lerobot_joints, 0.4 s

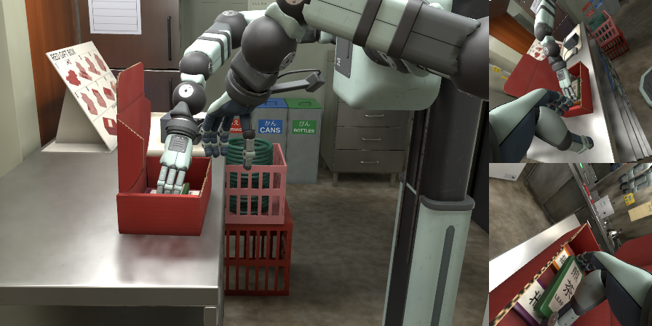R joints 88 2 72 79 34 1 -102, 477 144 881, 17 -1 -98, 5 100 -1, 81, tips 12 -20 98, 18 98 99, 4 97 101, -10 97 98. L joints 136 94 60 123 71 -22 -110, 365 325 1021, 0 0 -100, -53 85 0, 62, tips 13 -2 104, 18 -76 105, 3 -77 105, -10 -77 102. Torso joints 770. Base. Camera 375 1040 1244, -4 -95 -31, -100 3 2
{"right_j1.pos": 88.2, "right_j2.pos": 2.0, "right_j3.pos": 72.1, "right_j4.pos": 79.4, "right_j5.pos": 34.1, "right_j6.pos": 1.5, "right_j7.pos": -102.5, "right_grip.pos": 100, "right_thumb_x.pos": 11.7, "right_thumb_y.pos": -19.9, "right_thumb_z.pos": 98.2, "right_index_x.pos": 17.6, "right_index_y.pos": 98.4, "right_index_z.pos": 98.9, "right_middle_x.pos": 3.8, "right_middle_y.pos": 97.4, "right_middle_z.pos": 101.4, "right_ring_x.pos": -10.0, "right_ring_y.pos": 97.0, "right_ring_z.pos": 97.8, "left_j1.pos": 136.2, "left_j2.pos": 94.2, "left_j3.pos": 60.5, "left_j4.pos": 123.1, "left_j5.pos": 70.7, "left_j6.pos": -22.1, "left_j7.pos": -110.3, "left_grip.pos": 77, "left_thumb_x.pos": 12.6, "left_thumb_y.pos": -2.3, "left_thumb_z.pos": 104.3, "left_index_x.pos": 17.6, "left_index_y.pos": -76.5, "left_index_z.pos": 105.3, "left_middle_x.pos": 3.2, "left_middle_y.pos": -76.6, "left_middle_z.pos": 104.8, "left_ring_x.pos": -10.4, "left_ring_y.pos": -76.6, "left_ring_z.pos": 102.1, "t1.pos": 770.3, "forward.pos": 0.0, "left.pos": 0.0, "turn_left.pos": 0.0}

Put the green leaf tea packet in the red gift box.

{"right_j1.pos": 87.3, "right_j2.pos": 1.7, "right_j3.pos": 71.0, "right_j4.pos": 78.7, "right_j5.pos": 32.8, "right_j6.pos": 1.7, "right_j7.pos": -103.0, "right_grip.pos": 100, "right_thumb_x.pos": 10.2, "right_thumb_y.pos": -20.8, "right_thumb_z.pos": 97.0, "right_index_x.pos": 17.6, "right_index_y.pos": 99.5, "right_index_z.pos": 98.9, "right_middle_x.pos": 3.7, "right_middle_y.pos": 98.9, "right_middle_z.pos": 100.5, "right_ring_x.pos": -10.1, "right_ring_y.pos": 98.5, "right_ring_z.pos": 97.5, "left_j1.pos": 136.1, "left_j2.pos": 94.0, "left_j3.pos": 60.4, "left_j4.pos": 122.9, "left_j5.pos": 70.6, "left_j6.pos": -22.2, "left_j7.pos": -110.4, "left_grip.pos": 77, "left_thumb_x.pos": 12.4, "left_thumb_y.pos": -2.3, "left_thumb_z.pos": 104.3, "left_index_x.pos": 17.6, "left_index_y.pos": -76.4, "left_index_z.pos": 105.3, "left_middle_x.pos": 3.3, "left_middle_y.pos": -76.7, "left_middle_z.pos": 104.9, "left_ring_x.pos": -10.0, "left_ring_y.pos": -76.3, "left_ring_z.pos": 102.0, "t1.pos": 770.1, "forward.pos": 0.0, "left.pos": 0.0, "turn_left.pos": 0.0}
